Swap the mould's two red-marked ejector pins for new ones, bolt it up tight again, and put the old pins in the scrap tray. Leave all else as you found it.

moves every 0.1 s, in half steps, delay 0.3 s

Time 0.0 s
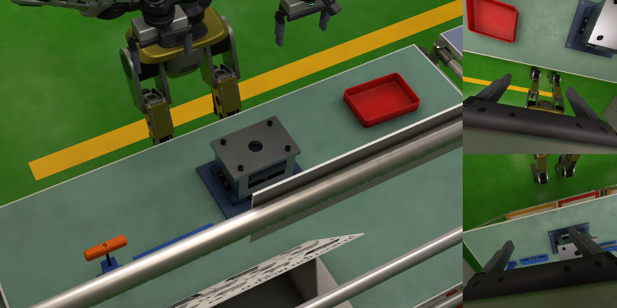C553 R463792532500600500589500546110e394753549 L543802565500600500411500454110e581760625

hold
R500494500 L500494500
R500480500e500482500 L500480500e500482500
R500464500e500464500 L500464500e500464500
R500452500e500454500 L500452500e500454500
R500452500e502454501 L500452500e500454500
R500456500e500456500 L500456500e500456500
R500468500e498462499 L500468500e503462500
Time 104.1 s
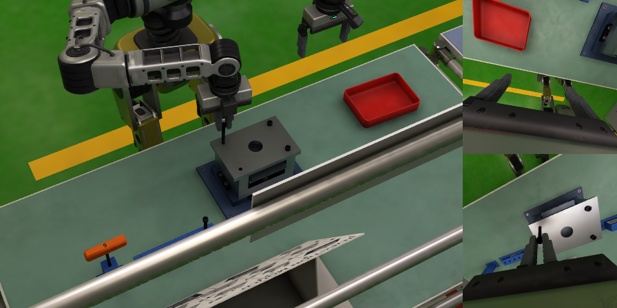C553 R497815505500600500598500521012e425766501 L557814568500600500411500454110e583763635

R481490451500602500500e483484504
R477504440500602500500e482496500
R477512434499602502500e483502499
R478512435497604500500e487500500
R477512437498602499500e487500500
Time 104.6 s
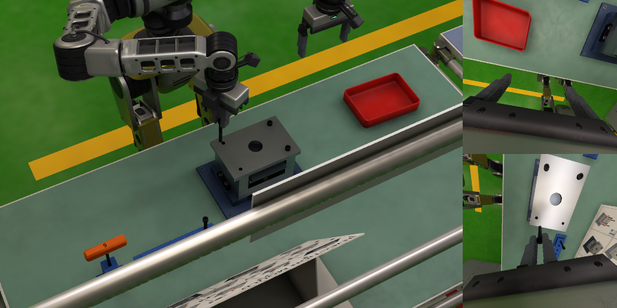C553 R495807499500600500574500433012e423760503 L557814568500600500411500454110e583763635

R477510437498602499500
R477510434500602500500
R478512435500602500500
R477514437499602502500
R477514437499602502500
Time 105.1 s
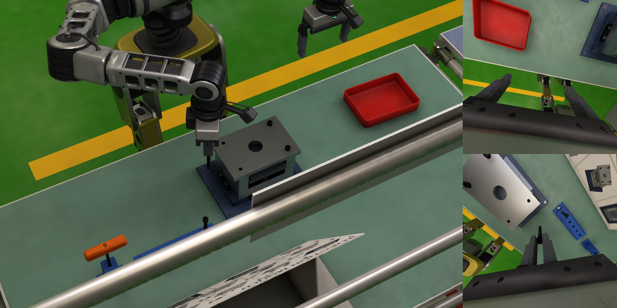C553 R488810482500600500489500401012e419760503 L557814568500600500411500454110e583763635

R479522441499602502500
R482534446498602499500e508508496
R486548460498602499500
R492558475498602499500
R496564489499602502500
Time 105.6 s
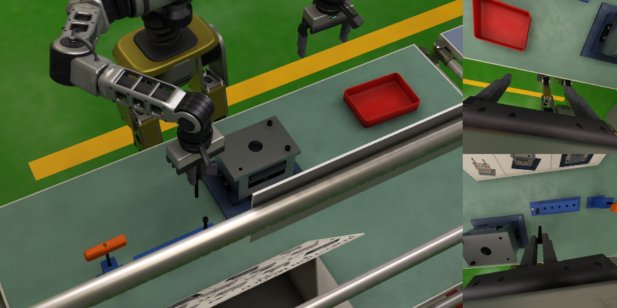C553 R482814465500600500413500451012e421763502 L557814568500600500411500454110e583763635

R498560496499602502500
R500550500500602500500
R499542502500600500500
R499530502500582500500e504500501
R500522500500560500500
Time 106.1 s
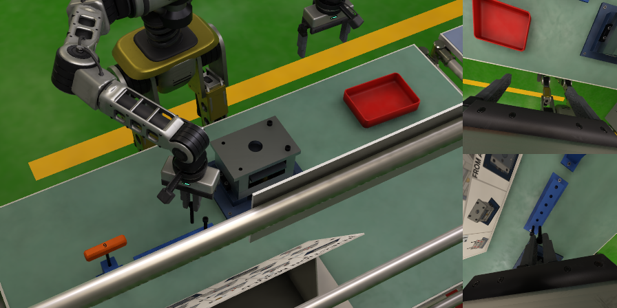C553 R480829459500600500409500541012e422767501 L557814568500600500411500454110e583763635

R502510501500532500500
R502504501500512500500
R500500500
hold
hold
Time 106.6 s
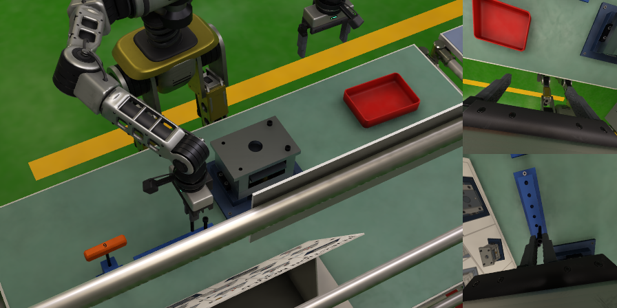C553 R480837459500600500452500588012e423768501 L557814568500600500411500454110e583763635

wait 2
R501500498
R502504494
R504506493
R505506491
R506506492
R504508495
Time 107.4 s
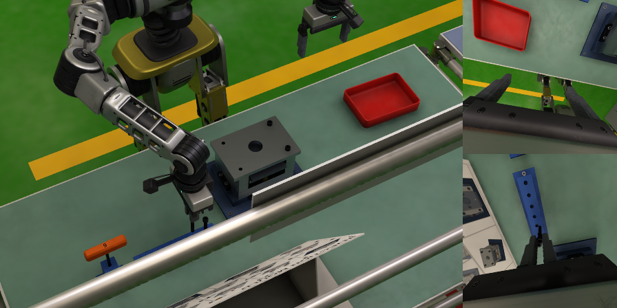C553 R480837459500600500453500588012e423768501 L557814568500600500411500454110e583763635

R503510497
R500510497
R498510499
R500510500
R500512500
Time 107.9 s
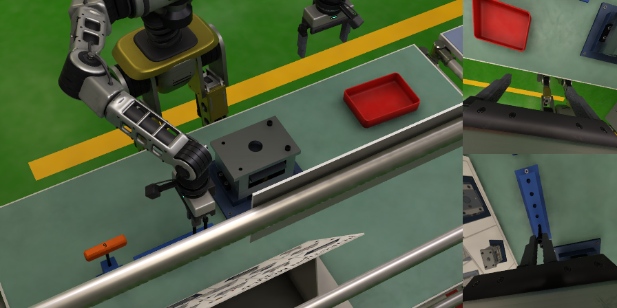C553 R481839457500600500453500588012e425770500 L557814568500600500411500454110e583763635

R500510500
R500510500
R500510500
R500510500
R500506500
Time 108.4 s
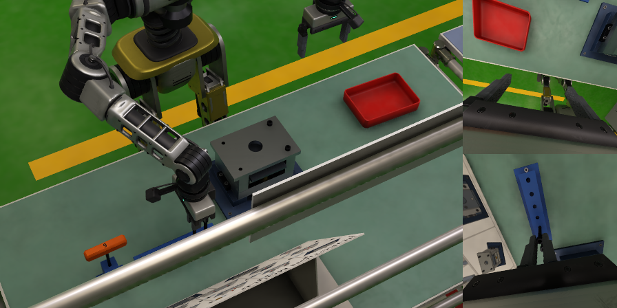C553 R481842457500600500453500588012e426771500 L557814568500600500411500454110e583763635

hold
hold
R500500500500500500510
hold
hold
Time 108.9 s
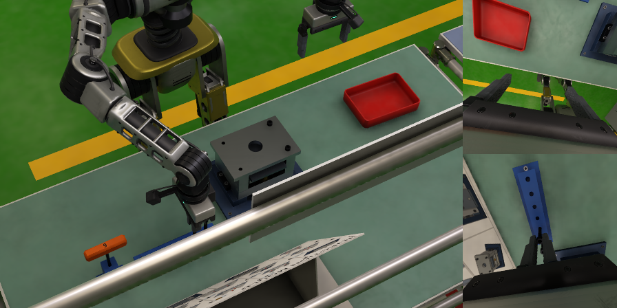C553 R481844457500600500453500588012e426772500 L557814568500600500411500454110e583763635

hold
hold
R500480500
R502458501
R506430505500502500500
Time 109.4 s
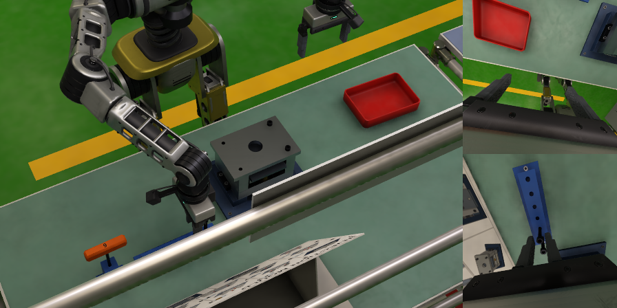C553 R481844457500600500453500588022e426772500 L557814568500600500411500454110e583763635

R514416511500506500500
R537418531500510500500
R557436550500512500500
R574464564500512500500
R581486569500512500500
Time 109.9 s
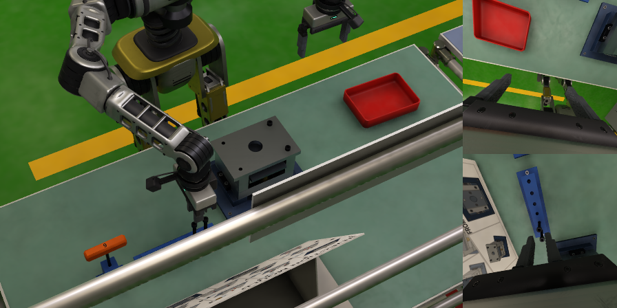C553 R483831458500600500455500589022e426766501 L557814568500600500411500454110e583763635

R584496571500512500500
R584498571500514500500e562486520
R585498573501514498500e565488525
R585498570501512498500
R585498570500512500500
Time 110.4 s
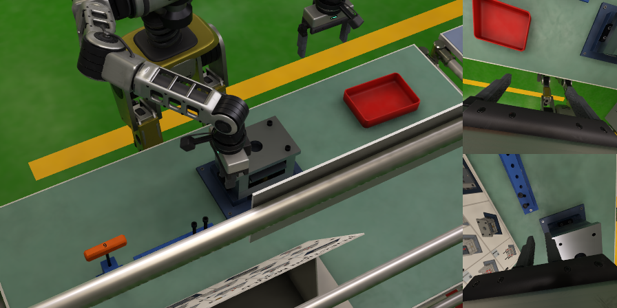C553 R502822474500600500465500594022e437760505 L557814568500600500411500454110e583763635

R582500570500512500500
R577502566500512500500
R567508557501512498500
R544520538501510498500
R520530517500508500500
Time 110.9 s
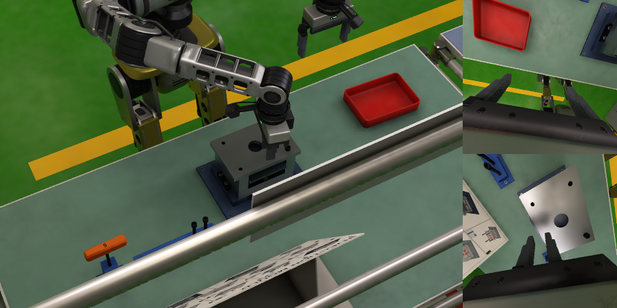C553 R522821491500600500475500597022e455759513 L557814568500600500411500454110e583763635

R506522502
hold
R500500500
hold
hold
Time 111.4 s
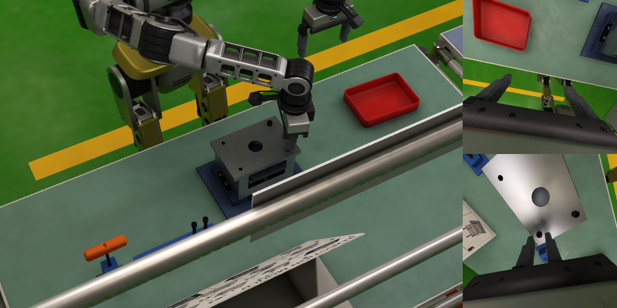C553 R534826502499600500484500599022e465763518 L557814568500600500411500454110e583763635

hold
hold
R500510500
R500520497
R500524497498500499500
R500520497498498499478
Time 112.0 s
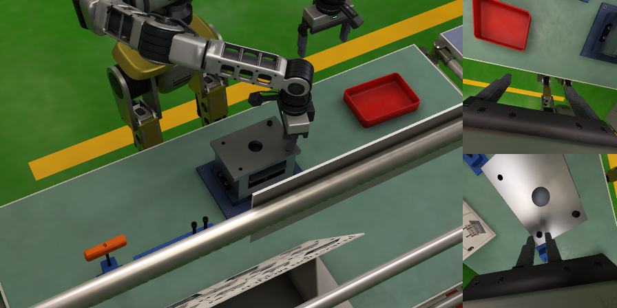C553 R534826502500600500484500599022e465763518 L557814568500600500411500454110e583763635

R500512500500484500500
R500504500500464500500
R498504499500432500500
R498504499500402500500
R500504500500384500500
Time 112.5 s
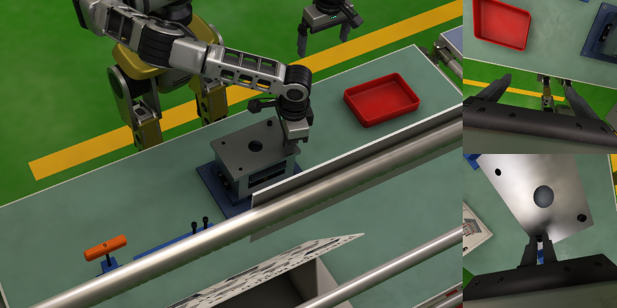C553 R534830502500600500476500597012e464765517 L557814568500600500411500454110e583763635

R501504498500380500500
R501504498500382500500
R500504497500382500500
R498504499500382500500
R498504499500382500500
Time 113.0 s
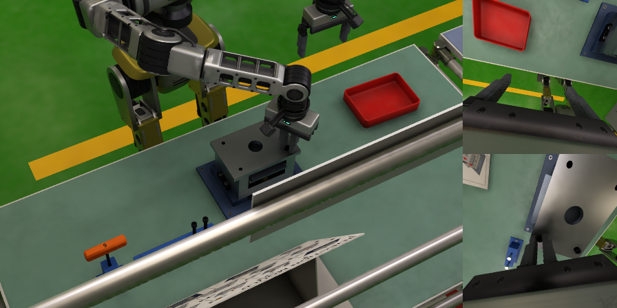C553 R534830502501600500408501539012e464767515 L557814568500600500411500454110e583763635

R501504498500382500500
R501504498500380500500e500504500
R501504498498380499500
R501504498498382499500
R500504500500382500500
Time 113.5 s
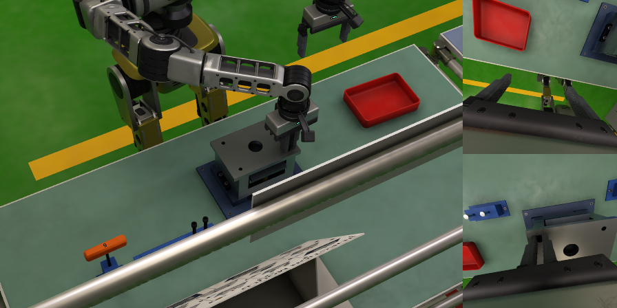C553 R534830502500600501421501438012e463771514 L557814568500600500411500454110e583763635

R500504500499382502500
R500504500499380502500
R500504500500380500500
R500504500500382500500
R500504500500382500500
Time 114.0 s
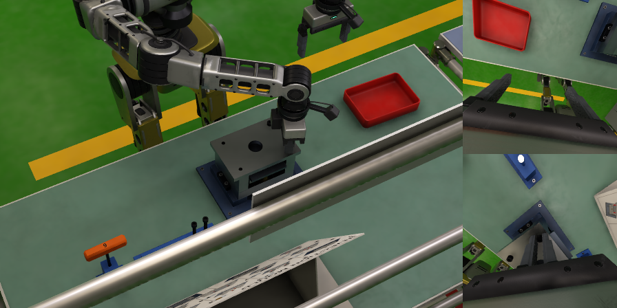C553 R534830501500600500517500401012e463772513 L557814568500600500411500454110e583763635

R500504500500382500500
R500504500500380500500
R500504500500380500500
R500504500500382500500
R500504500500382500500
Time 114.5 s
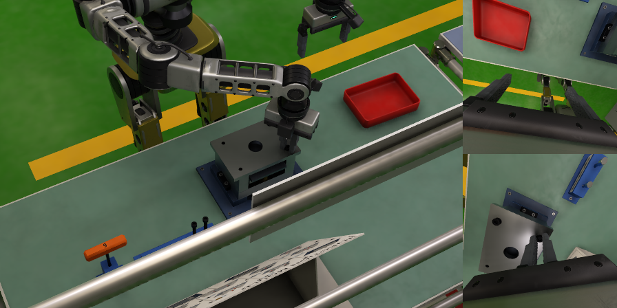C553 R534830501501600500591499458012e463774512 L557814568500600500411500454110e583763635

R500504500499382502500
R500504500499382502500
R500504500499388502500
R500504500500428500500
R500504500502472501500
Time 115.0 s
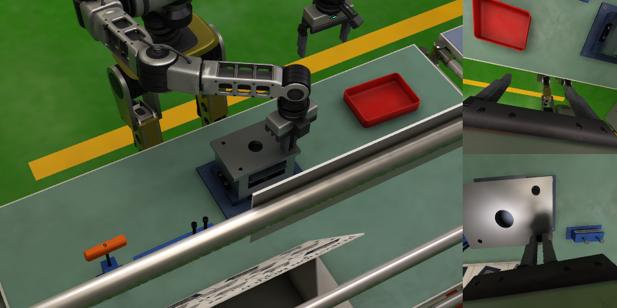C553 R534830501501600500573500568012e462776512 L557814568500600500411500454110e583763635

hold
hold
R500500500
hold
hold
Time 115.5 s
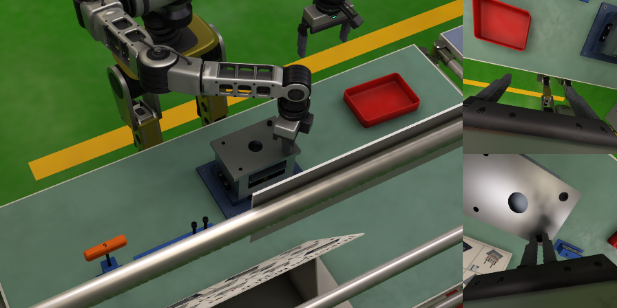C553 R534830501500600500538500592012e463777512 L557814568500600500411500454110e583763635

hold
R500502500500516500510
R498504499500536500500
R498504499500570500500
R500502500500600500500
R500500500500614500500
R500500500500616500500
R501500498500618500500
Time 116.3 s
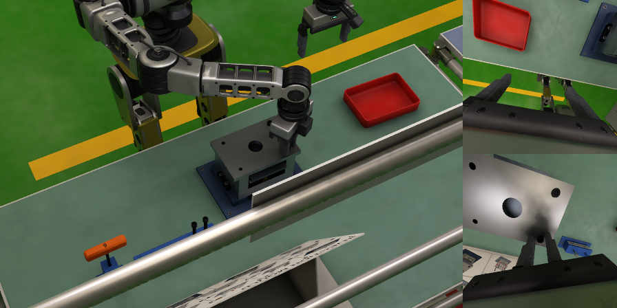C553 R534831501500600500562500579022e462777512 L557814568500600500411500454110e583763635

R501500498500618500500
R500500500500618500500
R499500502500618500500
R500500500500618500500
R500500500500618500500
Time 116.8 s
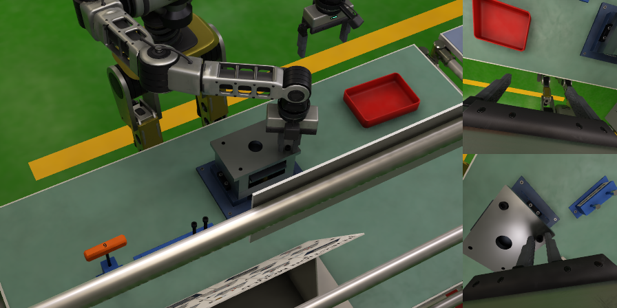C553 R534831501500600500599500484022e463776512 L557814568500600500411500454110e583763635

R500500500500618500500e500488503
R500500500498618499500
R500500500498618499500
R500500500500618500500
R500500500501616498500
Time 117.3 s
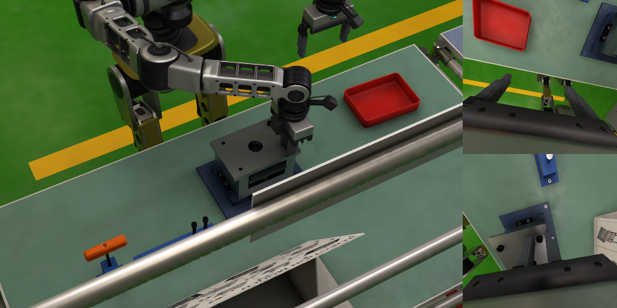C553 R534831501500600500533500405022e463775512 L557814568500600500411500454110e583763635

R500500500500616500500
R500500500500618500500
R500500500500618500500
R500500500500618500500
R500500500500618500500
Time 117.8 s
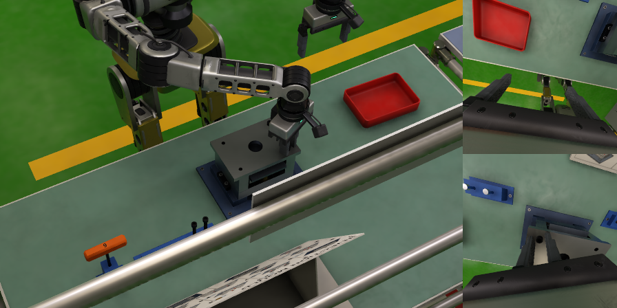C553 R534831501501600500433500426022e463773513 L557814568500600500411500454110e583763635

R502500501501618498500
R500500500500618500500e502484507
R498500499500618500500
R500500500500618500500
R500500500500616500500
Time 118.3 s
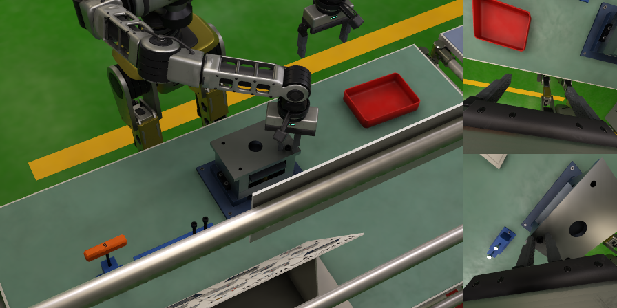C553 R534831501501600500403501525022e463771513 L557814568500600500411500454110e583763635

R500500500500608500500
R500500500501570498500
R500500500501528498500
hold
hold
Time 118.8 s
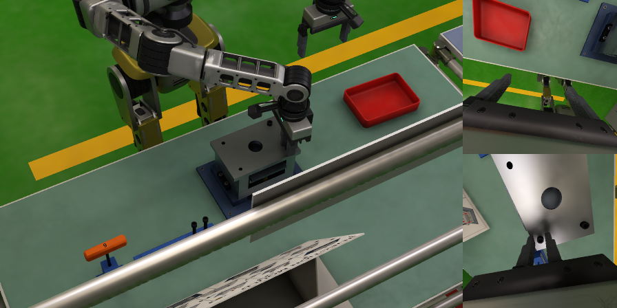C553 R534831501500600499474501596022e464767515 L557814568500600500411500454110e583763635

R500500500500484500478
R500500500500462500500
R500500497499428502500
R500500497499400502500
R500500500500386500500
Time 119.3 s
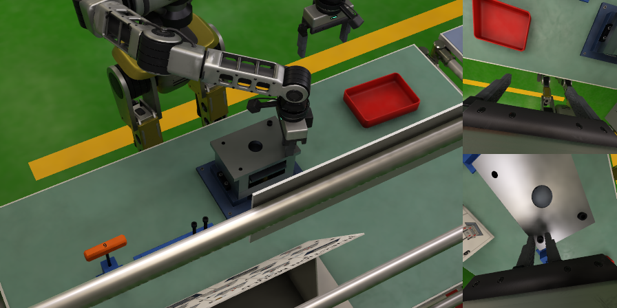C553 R534831501501600500482500598012e463767515 L557814568500600500411500454110e583763635

R500500500500382500500
R500500500500380500500
R498500499500380500500
R498500499500382500500
R498500499500382500500
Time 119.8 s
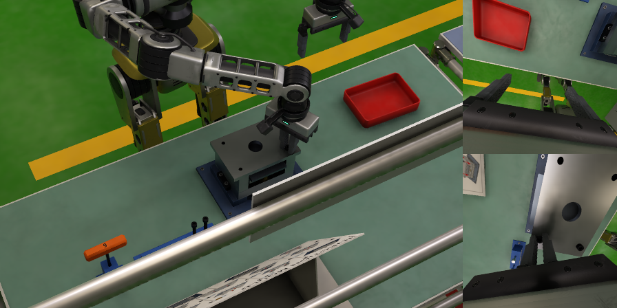C553 R534831501500600500413500549012e463770514 L557814568500600500411500454110e583763635

R498500499500382500500
R498500499500382500500
R498500499500382500500
R498500499500380500500
R498500499500380500500
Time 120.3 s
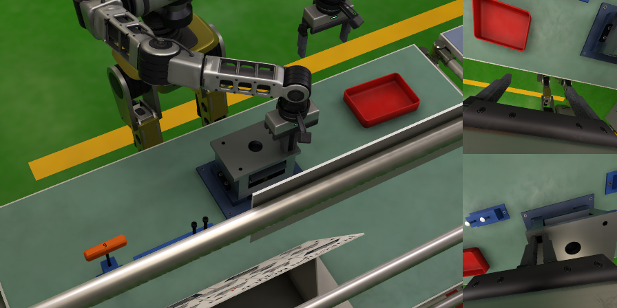C553 R534831501500600500416500446012e463773513 L557814568500600500411500454110e583763635

R498500499500382500500e500498500
R498500499500382500500
R498500499500382500500
R498500499500382500500
R498500499500382500500
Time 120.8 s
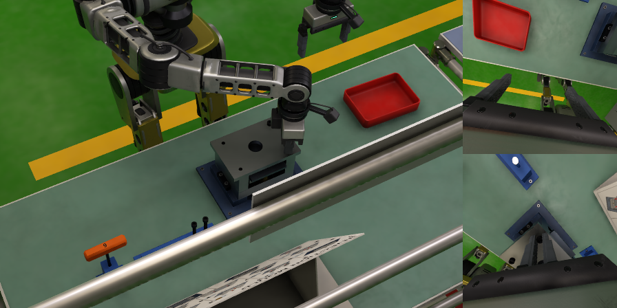C553 R534831501500600500509500400012e463774513 L557814568500600500411500454110e583763635

R498500499500380500500
R498500499500380500500
R500500497500382500500
R500500497500382500500
R500500497500382500500
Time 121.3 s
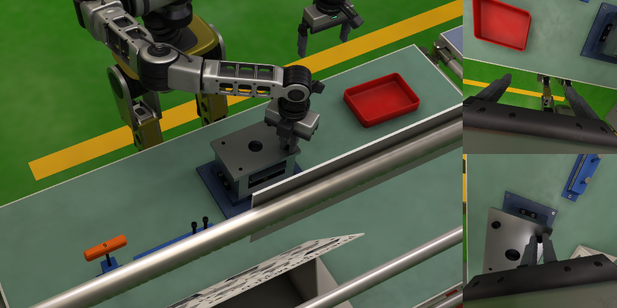C553 R534830502500600500588500452012e463776512 L557814568500600500411500454110e583763635

R500500497498382499500
R500500497498382499500
R500500497500388500500
R500500497500430500500
R500500497500474500500
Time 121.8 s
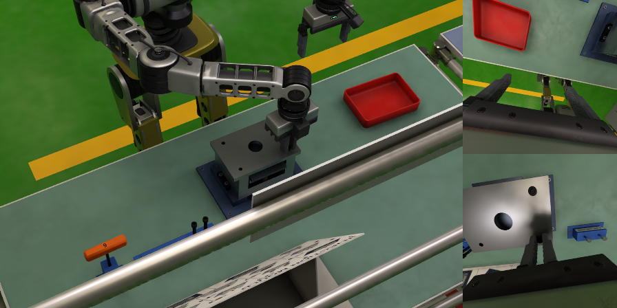C553 R534830502500600500577500564012e463777512 L557814568500600500411500454110e583763635

hold
hold
R500500497500516500510
R500500497500538500500
R500500500500572500500
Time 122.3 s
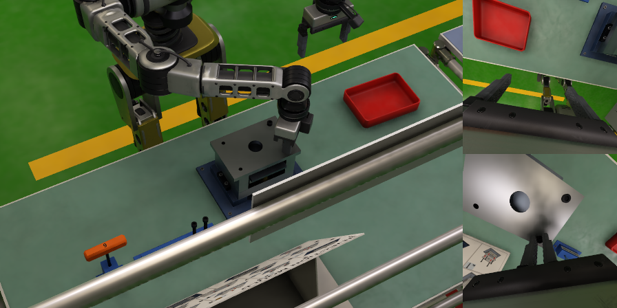C553 R534830501500600500533499594012e463778512 L557814568500600500411500454110e583763635

R500500503500600500500
R500500503500616500500
R502500501500618500500e500488503
R500500500500618500500
R500500500500618500500
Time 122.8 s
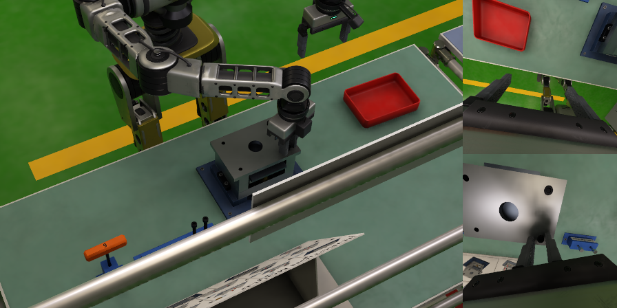C553 R534830501500600500573500568022e462778512 L557814568500600500411500454110e583763635

R500502500500620500500
R500500500500620500500
R500500500500618500500
R500500500500618500500
R500500500500620500500
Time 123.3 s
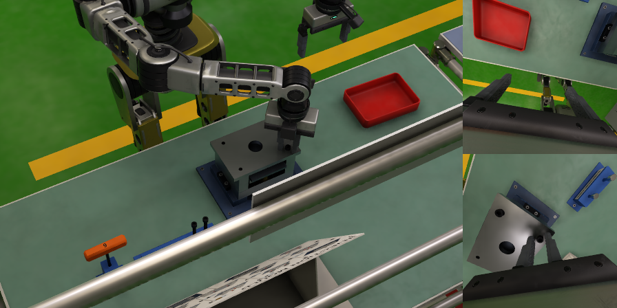C553 R534831501500600500594500467022e463776512 L557814568500600500411500454110e583763635

R500500500498620499500
R500500500498618499500
R500500500501618498500
R500500500501618498500
R501500498500618500500e503486505
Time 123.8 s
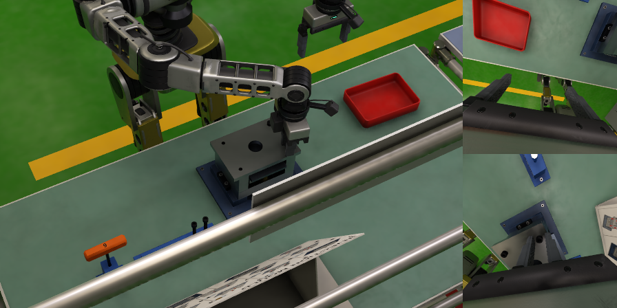C553 R534831501500600500514500401022e463775512 L557814568500600500411500454110e583763635

R500500500500618500500
R500500500500620500500
R500500500500620500500
R500500500500618500500
R500500500500618500500
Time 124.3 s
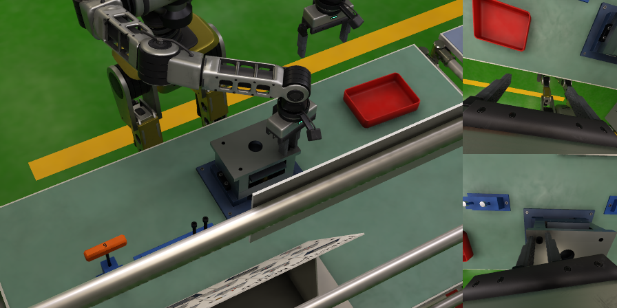C553 R534831501501600500419500441022e463772513 L557814568500600500411500454110e583763635

R500500500500618500500
R502500501501620498500
R500500500501620498500
R500500500500618500500
R500500500502610501500
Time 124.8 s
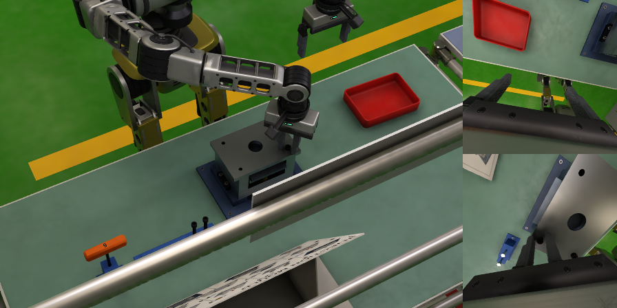C553 R534831501500600499410501544022e463770514 L557814568500600500411500454110e583763635

R500500500500570500500
R498500499500526500500
R500500500500504500500
hold
R500500500500498500478
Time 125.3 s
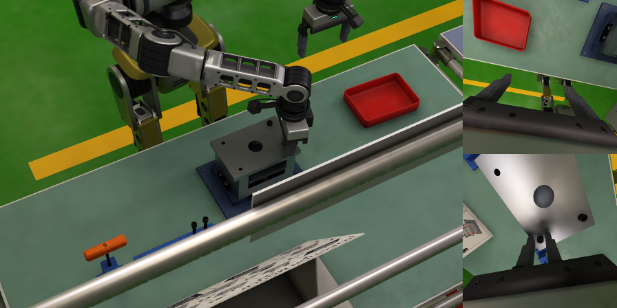C553 R534831501500600500484500599022e463768515 L557814568500600500411500454110e583763635

R500500500500484500500
R500500497500464500500
R500500497500430500500
R498500499500400500500
R498500499500384500500
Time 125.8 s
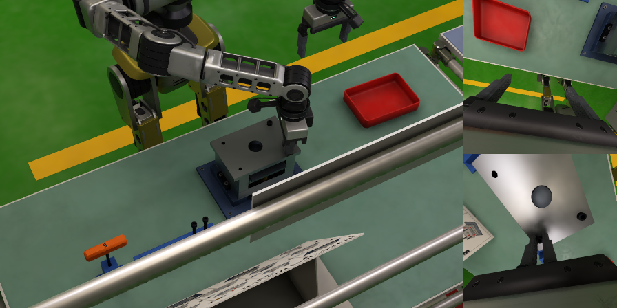C553 R534831502500600500481500598012e463768515 L557814568500600500411500454110e583763635

R498500499500382500500
R498500499500382500500
R498500499500382500500e500502500
R498500499500382500500
R498500499498380499500
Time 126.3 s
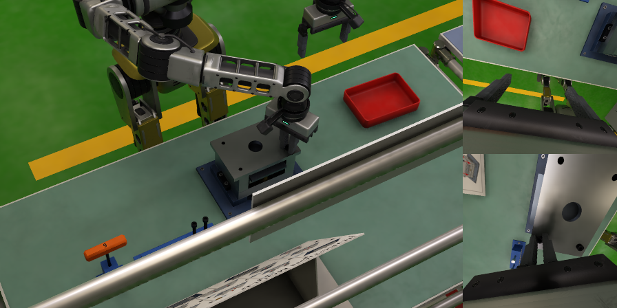C553 R534831501501600500413500549012e463770514 L557814568500600500411500454110e583763635

R498500499498380499500
R498500499500382500500
R498500499499382502500
R498500499499382502500
R498500499500382500500
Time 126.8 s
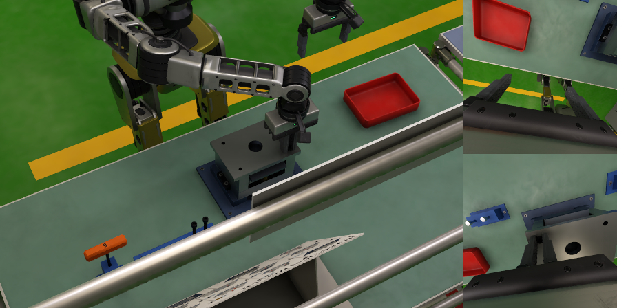C553 R534831501501600500411501455012e463772513 L557814568500600500411500454110e583763635

R498500499500380500500
R498500499500380500500
R498500499500382500500
R498500499500382500500
R498500499500382500500
